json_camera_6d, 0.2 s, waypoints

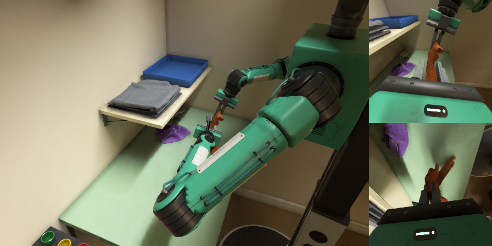R 168 -43 1226, -40 80 45, 87 48 -7, 7. L 120 15 1104, 23 -36 90, 93 35 -9, 30. Base. Camera 953, 2 -83 -56
{"right": {"position": [0.168, -0.043, 1.226], "rotation": [0.271, -0.368, 0.890, 0.874, 0.480, -0.067], "gripper": 0.007}, "left": {"position": [0.120, 0.015, 1.104], "rotation": [0.281, -0.864, -0.417, 0.933, 0.348, -0.094], "gripper": 0.030}, "base": [0.000, 0.000, 0.000]}

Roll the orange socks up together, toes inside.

{"right": {"position": [0.168, -0.043, 1.226], "rotation": [0.273, -0.367, 0.889, 0.874, 0.482, -0.069], "gripper": 0.005}, "left": {"position": [0.126, 0.013, 1.109], "rotation": [0.059, -0.921, -0.385, 0.969, 0.145, -0.199], "gripper": 0.030}, "base": [0.000, 0.000, 0.000]}
